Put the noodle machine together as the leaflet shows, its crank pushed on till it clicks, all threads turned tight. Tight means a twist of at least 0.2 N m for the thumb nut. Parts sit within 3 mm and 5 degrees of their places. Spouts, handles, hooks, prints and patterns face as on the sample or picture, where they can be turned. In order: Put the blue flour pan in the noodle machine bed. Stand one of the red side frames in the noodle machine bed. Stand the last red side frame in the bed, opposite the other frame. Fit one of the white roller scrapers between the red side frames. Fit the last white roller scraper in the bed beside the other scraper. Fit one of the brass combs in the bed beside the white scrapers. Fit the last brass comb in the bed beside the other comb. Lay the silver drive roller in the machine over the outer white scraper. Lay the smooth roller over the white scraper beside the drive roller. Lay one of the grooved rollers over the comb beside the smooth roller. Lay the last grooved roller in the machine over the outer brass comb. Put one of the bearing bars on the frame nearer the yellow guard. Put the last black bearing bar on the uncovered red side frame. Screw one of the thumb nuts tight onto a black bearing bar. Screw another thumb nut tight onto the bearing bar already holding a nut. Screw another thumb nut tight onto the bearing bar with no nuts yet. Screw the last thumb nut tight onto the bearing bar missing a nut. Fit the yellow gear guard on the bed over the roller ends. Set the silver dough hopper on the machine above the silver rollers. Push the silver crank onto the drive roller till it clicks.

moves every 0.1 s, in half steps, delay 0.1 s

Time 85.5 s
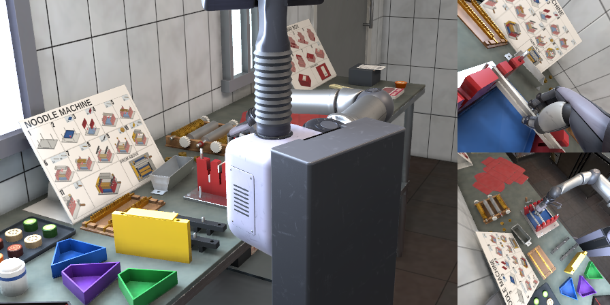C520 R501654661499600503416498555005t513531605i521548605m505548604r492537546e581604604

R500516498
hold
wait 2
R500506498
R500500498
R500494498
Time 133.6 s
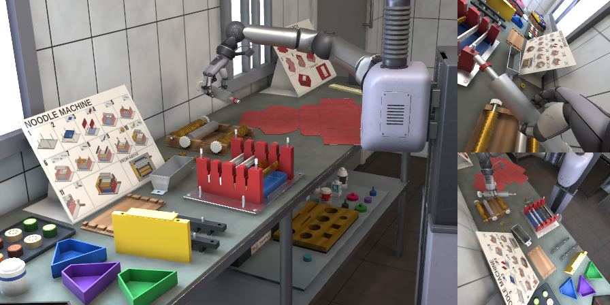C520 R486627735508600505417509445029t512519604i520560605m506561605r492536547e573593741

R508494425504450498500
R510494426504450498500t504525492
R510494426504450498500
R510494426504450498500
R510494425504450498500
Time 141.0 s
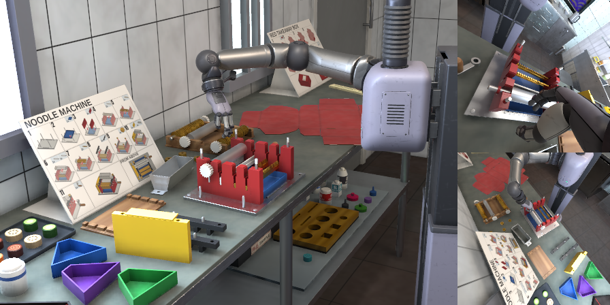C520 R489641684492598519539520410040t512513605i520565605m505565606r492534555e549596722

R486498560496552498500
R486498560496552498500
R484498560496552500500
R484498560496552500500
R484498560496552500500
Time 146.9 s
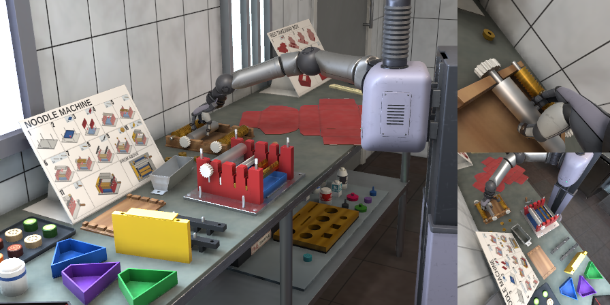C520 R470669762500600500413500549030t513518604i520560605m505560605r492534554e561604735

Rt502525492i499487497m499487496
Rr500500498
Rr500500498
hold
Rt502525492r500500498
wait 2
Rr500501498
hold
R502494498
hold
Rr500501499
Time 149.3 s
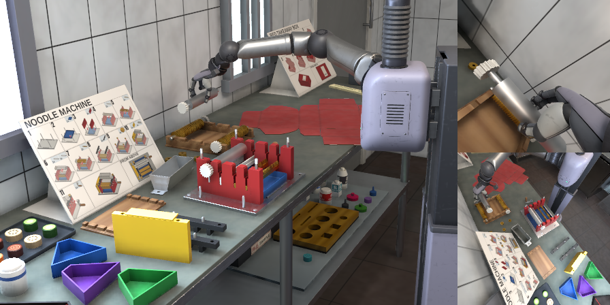C520 R471636758490599506414489550029t512518604i520560605m505560605r492536547e570591740

R542448371512500521500
R545472360512500521500
R545486356512500521500
R547492354510502521500
R547496354510500521500
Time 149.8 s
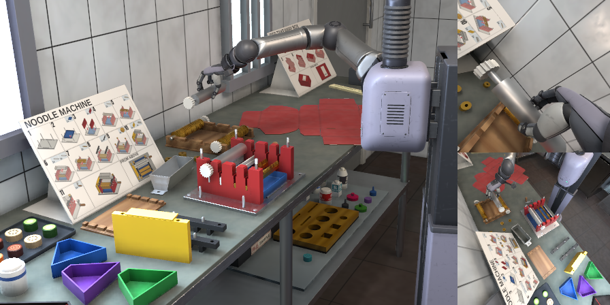C520 R478627734476596514417472548029t512518604i520560605m505560605r492536547e579586743

R547496354510500521500e476490486
R547496354510500521500
R547496354510502519500
R547498354510502519500
R545496354512500519500
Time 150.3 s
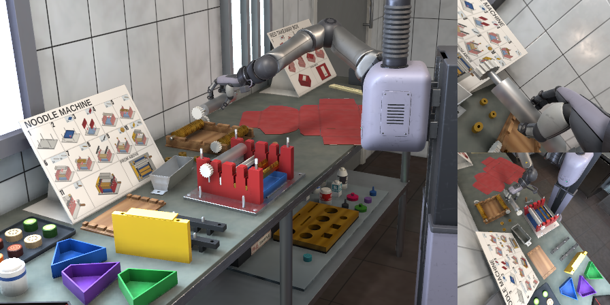C520 R487627705463590522423457546029t512518604i520559605m505559605r492536547e575583740

R545496356512500519500
R547498356512500519500
R547502356510500521500e412452375
R547512358512500521500e417442344
R542532369512502521500e424444321
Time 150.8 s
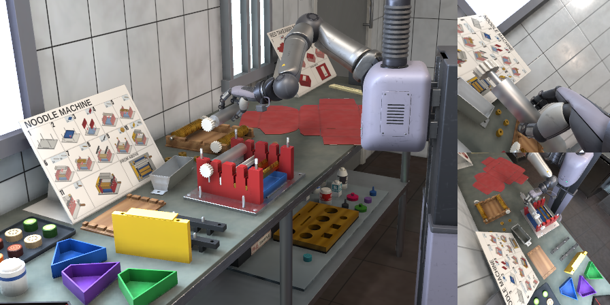C520 R495628677451583529429444543029t512518604i520559605m505559605r492536547e558576723

R538552385512502521500e436466312
R527562419510502517500e452486338
R517560452507500513500e471500378
R510540481e486504429
Re496500466
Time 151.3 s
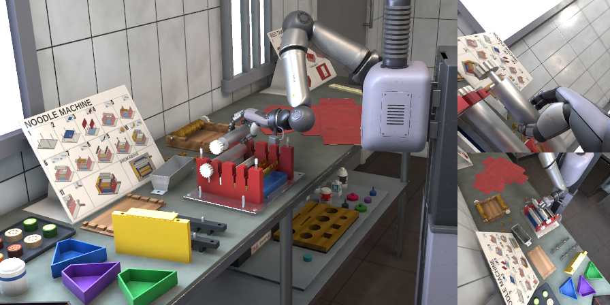C520 R500638659442574535437432539029t512518605i520559605m505559605r492536547e546569691

hold
R504498498
hold
hold
R502504498
R500514500
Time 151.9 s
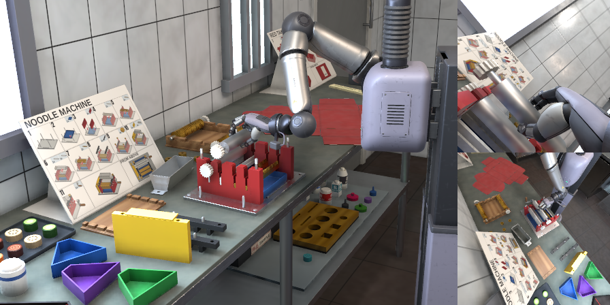C520 R501640659442573535438432538029t512518605i520559605m505559605r492536547e545570686

R500520500
R498524502498500502500
R500522500
R500520500
R502524498
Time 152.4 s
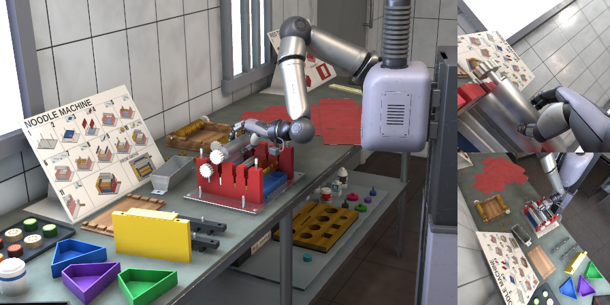C520 R500645660441573534438432539029t512518605i520559605m505559605r492536547e543573685

R502530498
R504538498
R504542498
R504538500
R504530500
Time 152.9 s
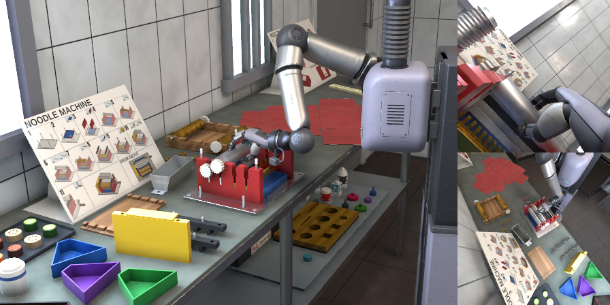C520 R500653660441573534438432539029t512518605i520559605m505559605r492536547e540579682

R502518500
hold
R500504500500500498500
hold
hold
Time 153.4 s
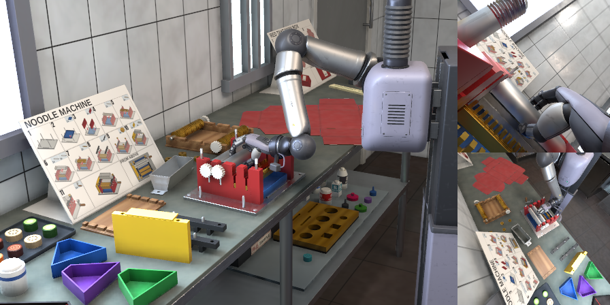C520 R500655659440572534439431539029t512518604i520559605m505559605r492536547e539581681

R500504500t501520495i499491498m501491497
Rt500507499i499497499m500497499
Rt500499500i500501500m500501500
R498504500t500498500i500502500m499502500
Rt500498499i500503500m500503500
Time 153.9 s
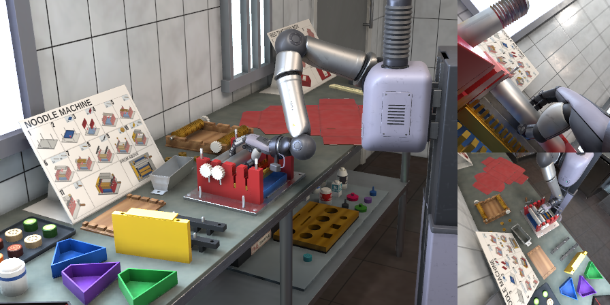C520 R501655659440573535439431539032t512515605i520560605m505560605r492536547e539581681

Rt500497499i500504500m500504500
Ri500505500m500505500r500499504
Rt501499500i500506500m500505500r500499505
R500500500i500505501m501505501r500500506
R510488495i500504501r500499505
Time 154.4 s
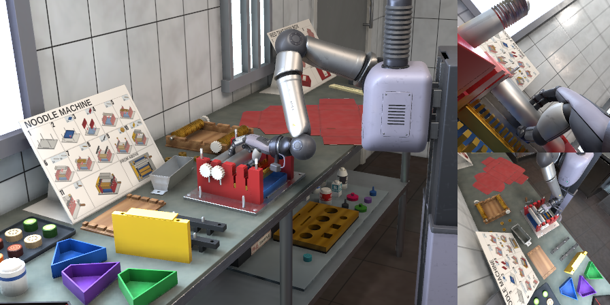C520 R501655659441573534438431539040t512513604i520565605m505564605r492535551e539581681

R521470488i500503501m501503501
R530440483t500501500i500499500r500499502e522452498
R533416484500500498500i500497500m500498500e537426504
R524392499495500492500
R511386525493500487500
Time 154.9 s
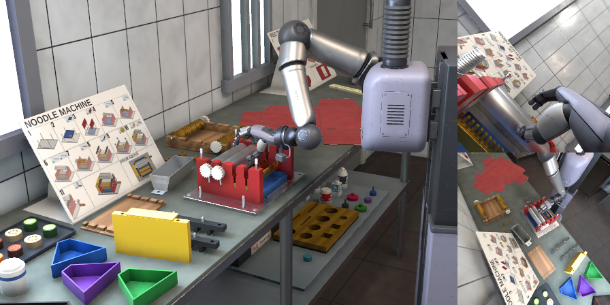C520 R505644657442574534437433539040t513514604i520566606m506566606r492534555e544571682

R497404569488500481500
R490434610487498477500
R484464636485498475500e596470667
R484482647485498473500
R484492649485498475500
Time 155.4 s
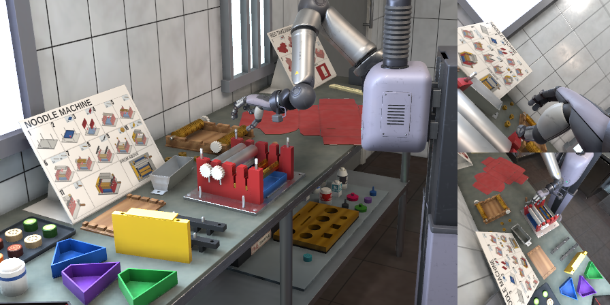C520 R504631674452583528429445544039t513514604i520565606m506565606r492534555e558559703

R484496649485498475500e616530642
R486498650485498475500e617548632
R484498651485498475500e613558613
R482498653487498475500e604558589
R482498651487498475500
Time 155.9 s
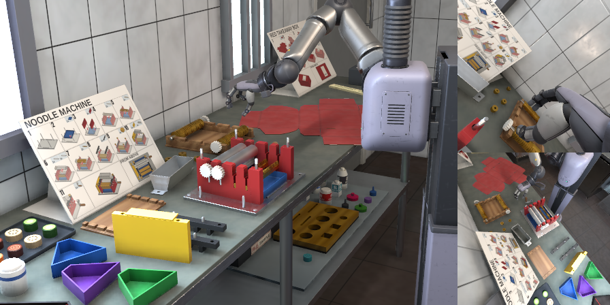C520 R500631707470594517419465548039t513514604i520565606m506565606r492534555e584567735

R482500649487498475500
R482504649487498475500
R483524645485498473500
R484546634485498473500
R485578608487498473500
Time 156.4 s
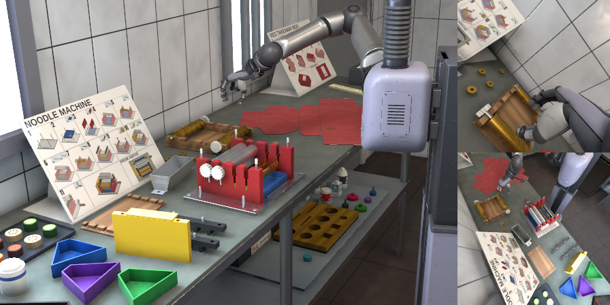C520 R497633734485599508415483549039t513514604i520565606m506565606r492534555e593573741

R488602578487500477500
R493602545492500481500
R496584521495500487500
R501552506
hold
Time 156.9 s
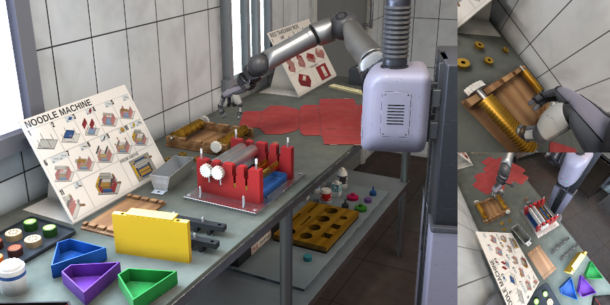C520 R496651747500600501413499549039t513514604i520565606m506565606r492534555e587578742

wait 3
R500498498
hold
R500506498
R500522498
R500540498498500500500
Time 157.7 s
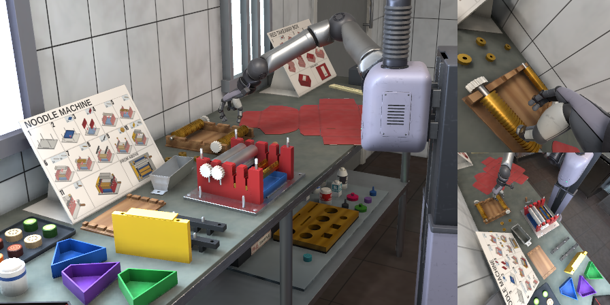C520 R496653747500600500413500549039t513514604i520565606m506565606r492534555e585579742

R500552498
R502556498
R502550498
R502544498
R500536498
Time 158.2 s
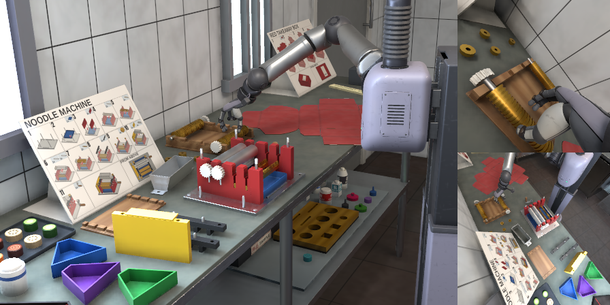C520 R496663747500600499413501549039t513514604i520565606m506565606r492534555e582582742

R500528498
R500516498
hold
hold
hold
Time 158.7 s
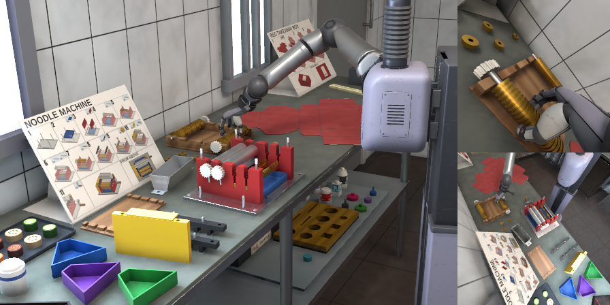C520 R496668747500600499413500549039t513514604i520565606m506565606r492534555e580584742

hold
hold
R502500498
R500502498
hold
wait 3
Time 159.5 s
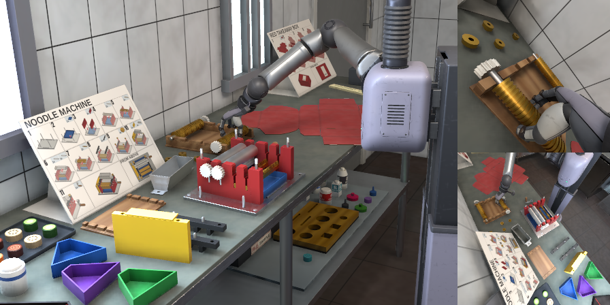C520 R496669747500600499413500549039t513514604i520565606m506565606r492534555e579584742

Rt500504501i500494500m500494500
hold
Rt500504500i500494499m500494499
Rt500500499i500494500m500494500
Rt500506499i500496500m500497499
Rt501517496i499493498m499493497r500501498
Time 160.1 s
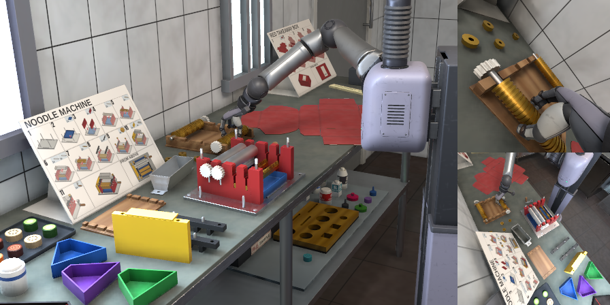C520 R496669747500600499413500549032t513515604i520559606m506559606r492534555e579584742

Rt502527493i498490497m499490496r500500497
Rt502528492i498489497m499489496
Ri499488497m500488496r500500498
Rr500500498
Ri499487496r500500498
Rr500500498
hold
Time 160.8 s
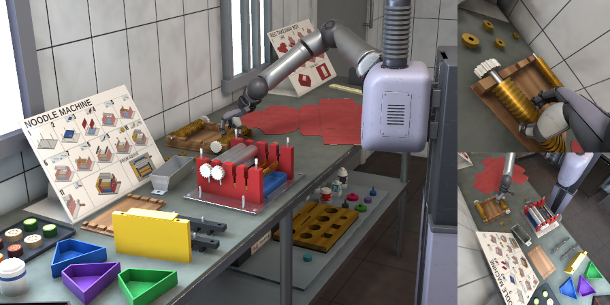C520 R496669747500600499413500549028t512518605i520558605m506559605r492534550e579584742

Rr500500498
hold
hold
R502494498r500501499
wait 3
R502474496t503526491r499501499
R500452496
R500420496502500502500
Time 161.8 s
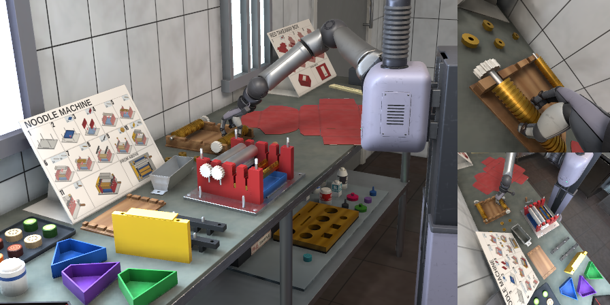C520 R496669747500600499413501549028t512518605i520558605m506559605r492535547e580584742

R502392498502500504500e541472504
R504370498503500506500
R505358493503500506500
R506356477505500508500
R509364453505500508500
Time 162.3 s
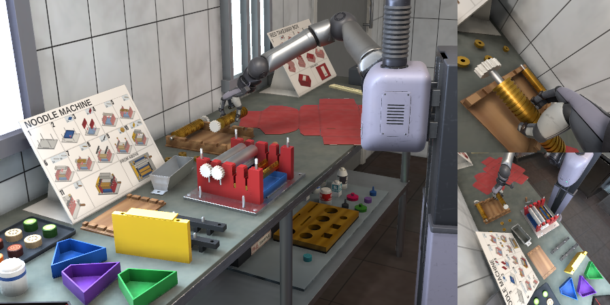C520 R496649747498600501413498549028t513518604i520559605m506559606r491536547e587578742

R514388420505500510500e531460485
R519416391505502510500e518460480
R520448371505502510500e503460475
R523472359505502510500e489456469
R523486355505502510500e476454462
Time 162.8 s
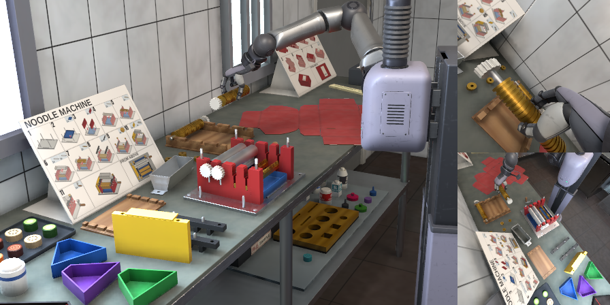C520 R498629732492600504414491550028t513518604i520559605m506559606r491536547e593569739

R524494353505500510500e465452453
R524496353505500510500e456450444
R524496353505500510500e447450435
R522496353505502510500e442452426
R522496353505502508500
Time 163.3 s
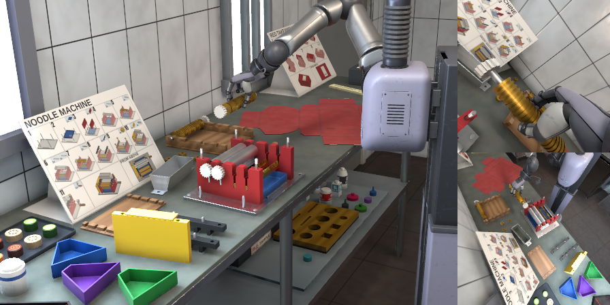C520 R502628704485599508415483550028t513518604i520559605m506559606r491536547e586560729

R524498353505500508500
R524498353505500508500
R525502355505500510500e436470388
R525510357505502510500
R522532367505502510500
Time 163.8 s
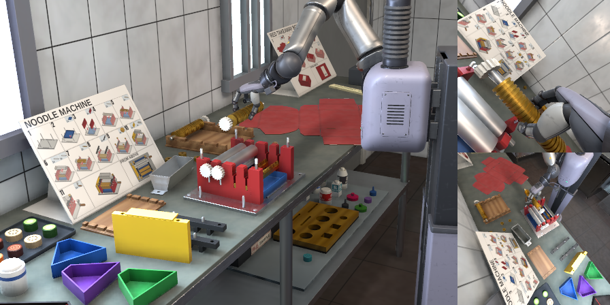C520 R506628675480597512417476550028t513518604i520559605m506559606r491536547e573551710

R520552383505500510500
R515562418503500508500
R511558451
R506540479500500504500
hold
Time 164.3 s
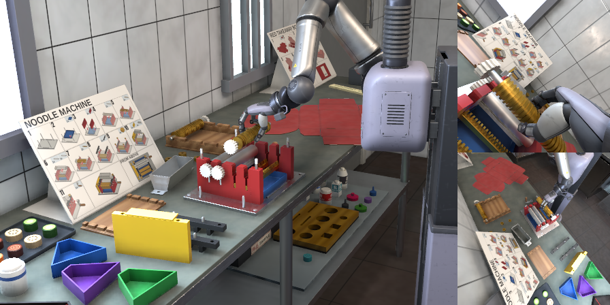C520 R509637654474595515419470550028t513518604i520559605m506559606r491536547e561552688

hold
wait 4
R502496500
hold
hold
R502506500
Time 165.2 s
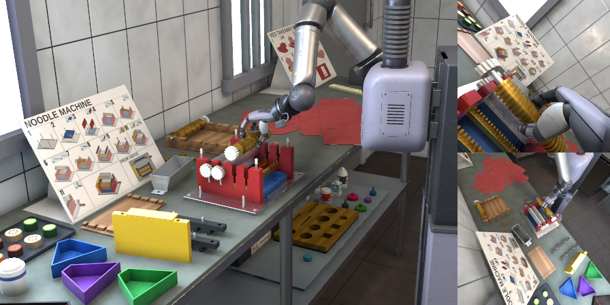C520 R509641654473595515419469549028t513518604i520559605m506559606r491536547e559553685

R504514500502502498500e487512495
R504522500504502498500
R502522500504504498500
R502522500
R502520498
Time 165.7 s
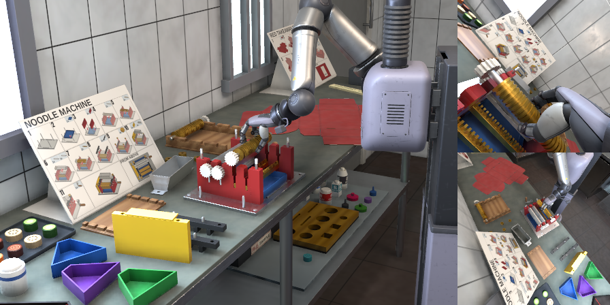C520 R510645654475595517419469550028t513518604i520559605m506559606r491536547e556555683

R502524498t504525492m499487495
R502530498
R502538500
R502540500
R502538500
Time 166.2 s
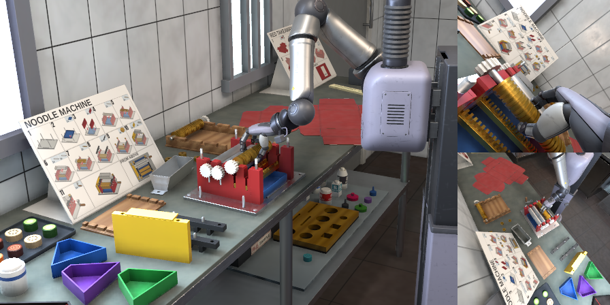C520 R510651654475595518419469550028t514518604i520558605m506558605r491536547e553558681

R502530498
R502518498
hold
hold
hold
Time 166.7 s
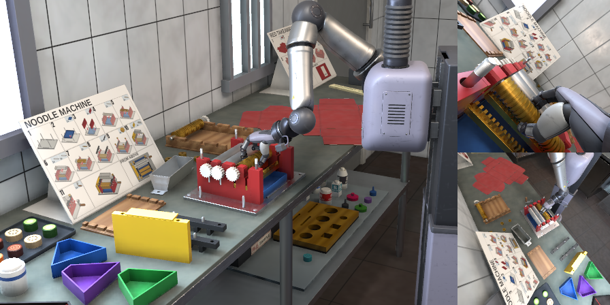C520 R510655654474595518420468550028t513518604i520558605m506558605r491536547e551561678

R500508500t502520495i499491498m499491497
Rt501507499i499497499m500497499
Rt500499500i500501500m500501500
Rt500498500i500502500m500502500
Rt500497500i500503500m500503500
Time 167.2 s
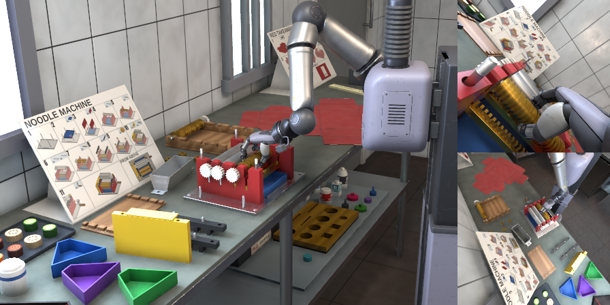C520 R510656654473595518420467550032t513516605i520560605m506560606r491536547e550562677

R498506502t500496500i500503500m500504500
Rt500497500i500504500m500506500r500499504
Rt500499500i500502500m500506500r501498505
R498504502i500502500m499506500r501498507
R500492500t500501500
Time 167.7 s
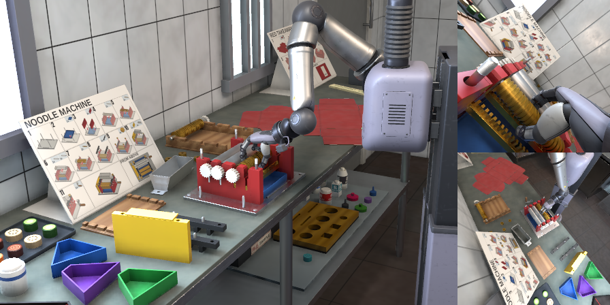C520 R510656653473595518420468550039t513513605i520564605m506563605r492534552e550562677

R504476498m499505501r500500503e512486517
R510454495r500500502e523474524
R513436493m500503501
R513422491m500499500
R509416493m501497500
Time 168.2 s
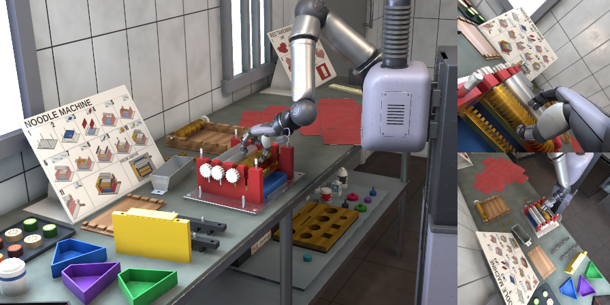C520 R511649653475595518419469551041t513514605i520565605m505568606r492533555e553558680

R506426495
R504440498
R502462498
hold
hold
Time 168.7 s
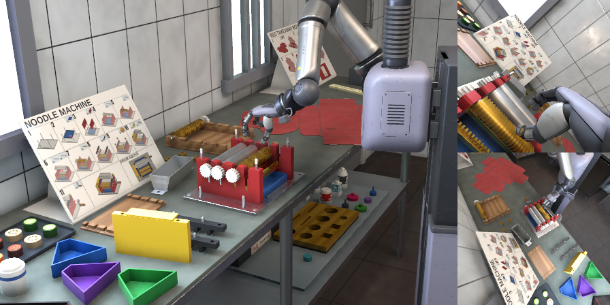C520 R512636652475595517419469551039t513514605i520565605m506565605r492533555e561551685

hold
hold
B501499500
B504492501
B511479503
B519465505
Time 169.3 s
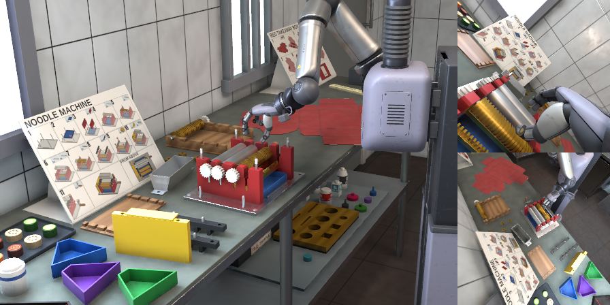C520 R512636652475595518419469550039t513514605i520565605m506565605r492533555e561551686

B524457506
B523457505
B519465504
B511479503
hold
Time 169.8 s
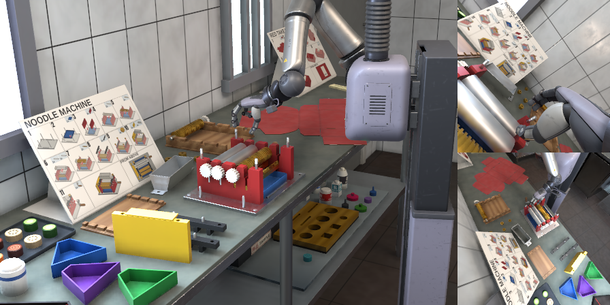C520 R504636675475595516418470549039t513514605i520565605m506565605r492533555e553551709

hold
hold
hold
hold
hold
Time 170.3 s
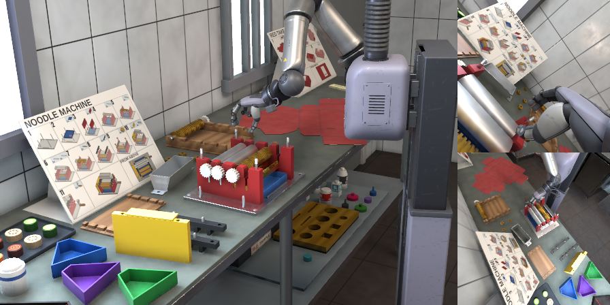C520 R505636674474595517418469549039t513514605i520565605m506565605r492533555e553551708

hold
hold
R495482511500500498500
R487468530498500496500
R470462562495500494500
